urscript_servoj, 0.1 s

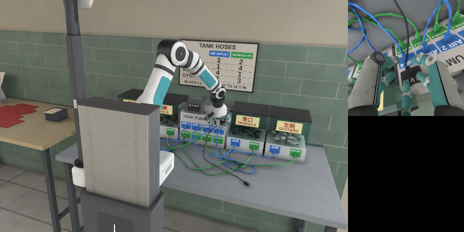R joints 23 22 106 23 29 -52, 649 -202 182, 47 0 -88, 87 18 46, 56, tips 0 -35 146, 33 -10 147, 20 27 147, -22 32 147, -32 -11 147. Torso joints 619. Base. Camera -839 -468 751, 88 32 -34, 35 -94 2
servoj([0.4072, 0.3815, 1.8424, 0.4041, 0.5018, -0.9074])
rq_move(165)
set_thumb([0.000, -0.035, 0.146])
set_index([0.033, -0.010, 0.147])
set_middle([0.020, 0.027, 0.147])
set_ring([-0.022, 0.032, 0.147])
set_little([-0.032, -0.011, 0.147])
set_torso([0.619])
set_base([0.000, 0.000, 0.0000])

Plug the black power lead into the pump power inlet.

servoj([0.3971, 0.3672, 1.7940, 0.2626, 0.6306, -0.7674])
rq_move(166)
set_thumb([0.000, -0.034, 0.146])
set_ring([-0.021, 0.030, 0.147])
set_little([-0.033, -0.011, 0.147])
